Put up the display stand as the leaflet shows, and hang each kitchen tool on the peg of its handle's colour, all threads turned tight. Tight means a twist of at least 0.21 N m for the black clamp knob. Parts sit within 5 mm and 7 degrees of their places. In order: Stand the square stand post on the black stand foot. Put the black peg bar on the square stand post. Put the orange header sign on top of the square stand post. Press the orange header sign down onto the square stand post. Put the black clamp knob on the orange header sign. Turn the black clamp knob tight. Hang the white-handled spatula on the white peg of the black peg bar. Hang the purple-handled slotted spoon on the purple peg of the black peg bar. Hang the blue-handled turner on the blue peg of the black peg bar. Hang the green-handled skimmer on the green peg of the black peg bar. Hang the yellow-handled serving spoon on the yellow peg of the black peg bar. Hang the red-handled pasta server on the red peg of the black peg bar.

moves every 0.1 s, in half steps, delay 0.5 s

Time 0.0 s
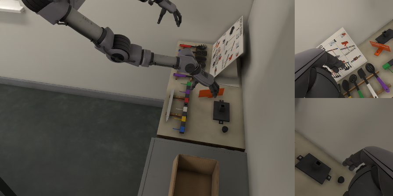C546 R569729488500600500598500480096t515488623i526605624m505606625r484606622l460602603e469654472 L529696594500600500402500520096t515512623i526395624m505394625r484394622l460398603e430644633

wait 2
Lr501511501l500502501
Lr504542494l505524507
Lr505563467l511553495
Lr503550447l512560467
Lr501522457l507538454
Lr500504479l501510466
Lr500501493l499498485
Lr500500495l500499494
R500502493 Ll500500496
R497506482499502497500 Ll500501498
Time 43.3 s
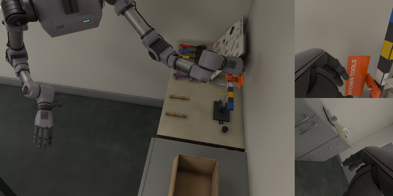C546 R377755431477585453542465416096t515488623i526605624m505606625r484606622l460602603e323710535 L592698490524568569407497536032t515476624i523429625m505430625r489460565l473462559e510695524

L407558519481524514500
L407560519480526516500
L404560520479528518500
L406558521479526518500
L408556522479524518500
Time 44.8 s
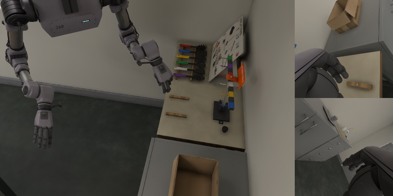C546 R377755432477585453542465416096t515488623i526605624m505606625r484606622l460602603e323710535 L513741504509599508454497589042t515481625i523424625m505424625r489460566l473462559e465712595

hold
hold
B500501501
B502508504
B506522510
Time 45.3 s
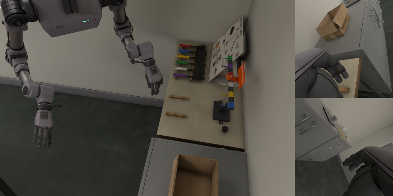C546 R377755432477585453542465416096t515488623i526605624m505606625r484606622l460602603e323710535 L503746506500600500459500591042t515481625i523424625m505424625r489460566l473462559e460708602

B509536517
B511547523
B512552525
B513554525
B512548523
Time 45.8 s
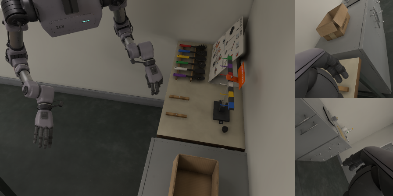C546 R379755432477585453543465417096t515488623i526605624m505606625r484606622l460602603e327710535 L505746508500600500458500591042t515481625i523424625m505424625r489460566l473462559e463708603

B509538518
B506525512
hold
hold
hold
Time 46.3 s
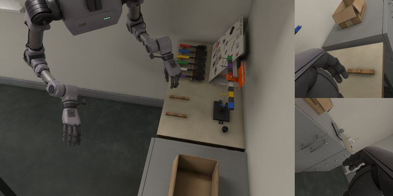C546 R417755436482585451550465421096t515488623i526605624m505606625r484606622l460602603e356710534 L536746522500600500450500587042t515481625i523424625m505424625r489460566l473462559e485708614

hold
hold
hold
hold
hold
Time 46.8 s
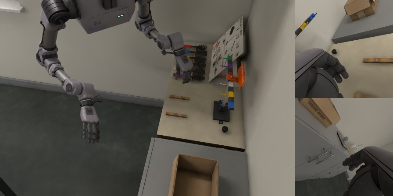C546 R429755437483585451552465422096t515488623i526605624m505606625r484606622l460602603e362710534 L545746528500600500448500585042t515481625i523424625m505424625r489460566l473462559e490708617

hold
L507502493501498498500
L515506481502496497500
L529512459504494493500
L542518442506490487500
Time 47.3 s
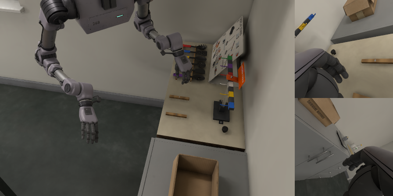C546 R429755438483585451552465422096t515488623i526605624m505606625r484606622l460602603e362710534 L545746528500600500448500585042t515481625i523424625m505424625r489460566l473462559e490708617

L552522426510490485500
L558526416512490484500
L562526414511492483500
L564526415511494483500
L564528418510496485500
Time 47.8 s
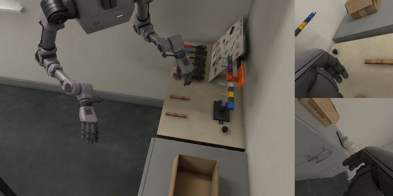C546 R429755438483585451552465422096t515488623i526605624m505606625r484606622l460602603e362710534 L550748522504600502445500583042t515481625i523424625m505424625r489460566l473462559e488715603

L566528419507498485500
L567528422505500484500
L565530421505502484500
L562530418505504484500
L557528415505506484500
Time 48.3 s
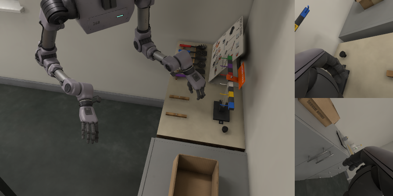C546 R429755438483585450552465422096t515488623i526605624m505606625r484606622l460602603e362710534 L567755500517598513439500579042t515481625i523424625m505424625r489460566l473462559e494720571

L549526420507508485500
L541522429508508488500
L532518439507506493500
L525512454507504497500
L517508473506502499500
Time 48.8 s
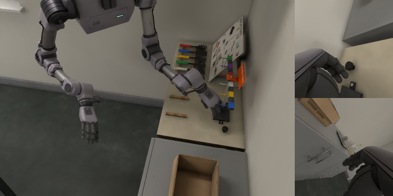C546 R429755438483585451552465422096t515488623i526605624m505606625r484606622l460602603e362710534 L585763478530593519440503580042t515481625i523424625m505424625r489460566l473462559e507716548

L510504488503502499500
hold
L501502498500500500500
hold
hold
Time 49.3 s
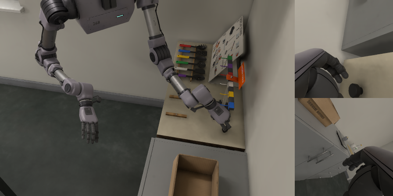C546 R429755438483585450552465422096t515488623i526605624m505606625r484606622l460602603e362710534 L595767461538589524444501583042t515481625i523424625m505424625r489460566l473462559e516706532

L502506504
L506516506
L512528510
L517534511
L515532510
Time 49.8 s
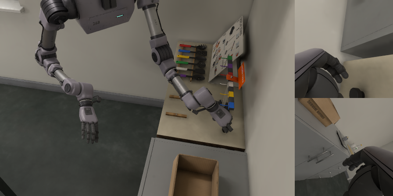C546 R429755438483585451552465422096t515488623i526605624m505606625r484606622l460602603e362710534 L596768460538589525445500583042t515481625i523424625m505424625r489460566l473462559e517706531

L512524508t500498500i500502500m500502500
L508518505i500503500m500503500
L504512505
Lm500501500
L500502500
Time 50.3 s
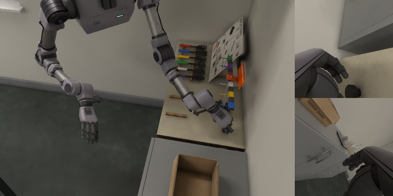C546 R429755438483585451552465422096t515488623i526605624m505606625r484606622l460602603e362710534 L598774462538589525445500583042t515481625i523424625m505424625r489460566l473462559e521704530

Lt500497500i500502500m500502500
Lt500493500i500505500m500505500
Li500505500m500505500
Lt500494500i499505500m500505500
Lt500499500i500501500m500505500
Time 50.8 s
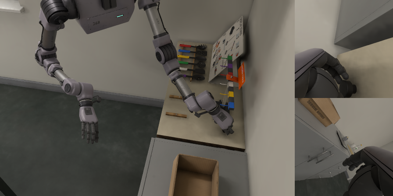C546 R429755438483585451552465422096t515488623i526605624m505606625r484606622l460602603e362710534 L600777464538589525445500583038t515480625i523427625m505427625r489460566l473462559e522703530

Lt501490498i500504499m500504499
Lt503474491i499512496m500510495r500500498l500500498
Lt505462483i499518494m500516492r500500497
Lt504464484l500500497
Lt504464484i498519493m500518492r500500497
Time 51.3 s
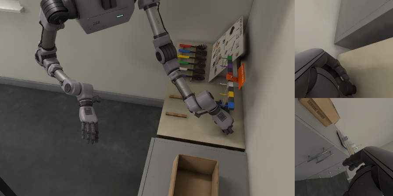C546 R429755438483585451552465422096t515488623i526605624m505606625r484606622l460602603e362710534 L600777463538589525445500583028t514475625i522432626m505433626r489460566l473462559e522703530

Li498520493r500500497l500500498
Lt505463483m500519492l500500498
Lt506462482r500499497l500500498
L500498500t507461482i498521493m500520491l500499498
L500494500t507461481r500499497l500499498
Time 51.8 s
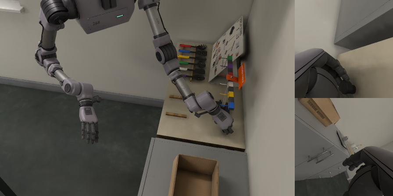C546 R429755438483585451552465422096t515488623i526605624m505606625r484606622l460602603e362710534 L600777463538589525445500583023t514471624i522433625m505433625r489460562l473462556e522703530

L497488501500502500500l500499498
L490478508498504496500
L480470516495506492500i498522492r500499499l500499499
L463466531492508490500
L452462545489510488500
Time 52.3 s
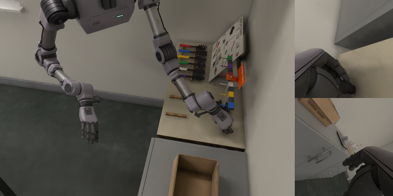C546 R429755438483585451552465422096t515488623i526605624m505606625r484606622l460602603e362710534 L600777463538589525445500583023t514471624i522433625m505433625r488458558l473461553e522703530

L447460561489512488500
L446454570487512487500
L446446577488510490500
L451438580490504494500
L461428575494500501500
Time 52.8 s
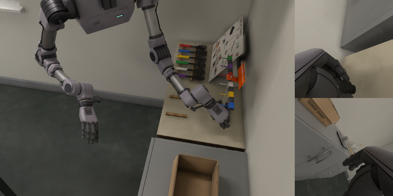C546 R429755438483585451552465422096t515488623i526605624m505606625r484606622l460602603e362710534 L593768469546587517451509587023t514471624i522433625m505433625r488457556l472460552e511714545

L467418569498496506500
L478408557502492511500
L485400542507490514500
L495394526510492514500
L506390513511494512500
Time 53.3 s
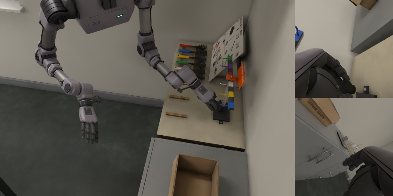C546 R429755438483585451552465422096t515488623i526605624m505606625r484606622l460602603e362710534 L579752489552585505458521588023t514471624i522433625m505433625r488457556l472460552e494720570

L520392510512498508500
L533394507510502504500
L553410503507508504500
L567434500507510504500
L573460497504510505500
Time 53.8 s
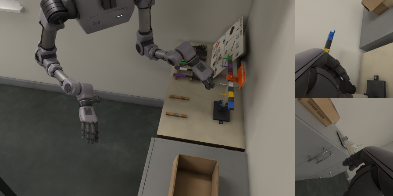C546 R429755438483585451552465422096t515488623i526605624m505606625r484606622l460602603e362710534 L575725500542590513450511586023t514471624i522433625m505433625r488457556l472460552e497720568

L569484489501510506500
L559500490501508503500
L549508491499506502500
L533514493499504502500
L522512495499504502500
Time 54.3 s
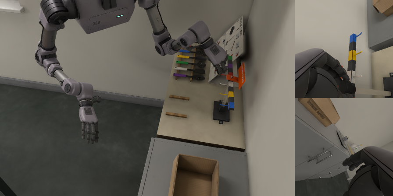C546 R429755438483585451552465422096t515488623i526605624m505606625r484606622l460602603e362710534 L590705501540591516456504590023t514471624i522433625m505433625r488457556l472460552e528713566

L511510498
hold
L500504500
hold
hold
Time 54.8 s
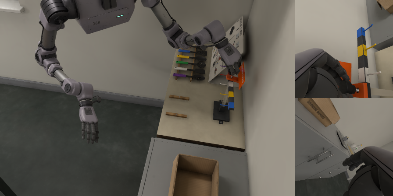C546 R429755438483585451552465422096t515488623i526605624m505606625r484606622l460602603e362710534 L601706499538592514462502592023t514471624i522433625m505433625r488457556l472460552e541707571

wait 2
L500504500499498502500
L502508501
L502510501501500503500
L502512501
L500512500
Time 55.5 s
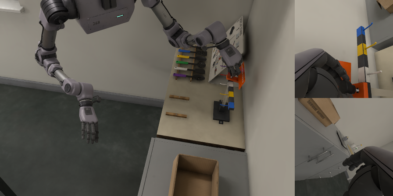C546 R429755438483585451552465422096t515488623i526605624m505606625r484606622l460602603e362710534 L602707499538592513462502592023t514471624i522433625m505433625r488457556l472460552e541707572

L500510500
L500506500
hold
hold
hold
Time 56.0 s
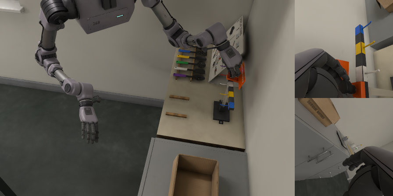C546 R429755438483585451552465422096t515488623i526605624m505606625r484606622l460602603e362710534 L602710499536592513461502592023t514471624i522433625m505433625r488457556l472460552e540707573

L501502503500536500500
L500502507500574500500
L501500513499586502500
L499502509499588502500
L500502507501588503500
L502502508501586503500
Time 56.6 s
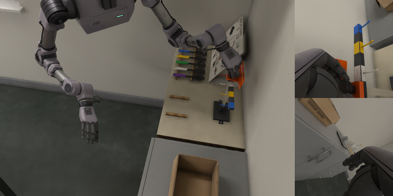C546 R429755437483585451552465422096t515488623i526605624m505606625r484606622l460602603e362710534 L602711498537592512465502594023t514471624i522433625m505433625r488457556l472460552e543705578

L505502508499588502500
L505502508499588502500
L506502506501590503500
L505500503500582500500t505470488i499517494m500516493l500500499
L500500500493550496500t502489497i500506498m500506498l500500499
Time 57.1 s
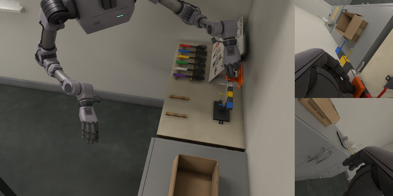C546 R429755438483585451552465422096t515488623i526605624m505606625r484606622l460602603e362710534 L602711500535592483543501590023t514471624i522433625m505433625r488457556l472460552e562682598

L497500501488516492500t499500500i500499500m500499500l500500501
L498500503492502495500t499500500l500500501
Lt499500500i500499500m500499500
hold
L500500500500492500500t500502499i500497500m500498499
